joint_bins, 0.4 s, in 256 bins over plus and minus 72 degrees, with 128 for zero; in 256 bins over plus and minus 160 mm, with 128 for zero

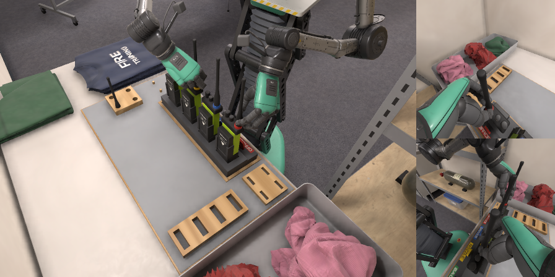R joints 50 21 -59 77 87 -86 -29, 391 -2 231, -47 -11 -87, 9 98 -17, 10, tips 15 33 124, 24 56 125, 6 61 125, -9 40 60, -21 39 54. L joints -1 25 -15 123 3 -83 85, 442 194 230, 24 -41 -88, -65 -74 17, 12, tips 14 -30 124, 23 -56 125, 6 -57 126, -10 -40 62, -21 -40 56. Torso joints 455. Base. Camera 888 441 786, -48 -39 -79, -63 78 0

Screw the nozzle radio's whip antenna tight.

106 156 133 176 85 166 227 0 128 132 126 127 127 128 128 126 127 127 129 126 127 130 126 139 152 131 110 197 152 57 0 128 124 127 128 130 128 128 129 128 128 127 126 127 128 126 128 128 128 128
